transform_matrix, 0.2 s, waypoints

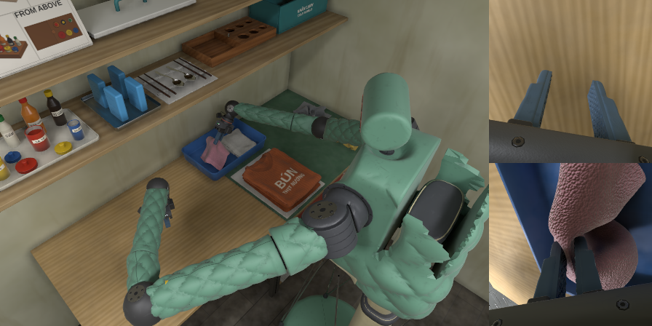R 966 -217 118, 5 61 -79, -7 -78 -62, 10. L 738 340 182, 0 -1 -100, 89 -45 1, 39. Base. Camera -99 831 1440, 45 -55 -71, -77 -64 0
right matrix: 0.996 -0.069 0.053 0.966 -0.086 -0.784 0.614 -0.217 -0.001 -0.616 -0.787 0.118; gripper: 0.010
left matrix: 0.455 0.891 0.003 0.738 0.891 -0.455 -0.007 0.340 -0.005 0.006 -1.000 0.182; gripper: 0.039
base: 0.000 0.000 0.000

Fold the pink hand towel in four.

right matrix: 0.996 -0.069 0.050 0.966 -0.085 -0.797 0.598 -0.204 -0.002 -0.601 -0.800 0.142; gripper: 0.005
left matrix: 0.455 0.891 0.003 0.738 0.891 -0.455 -0.007 0.339 -0.005 0.006 -1.000 0.182
base: 0.000 0.000 0.001
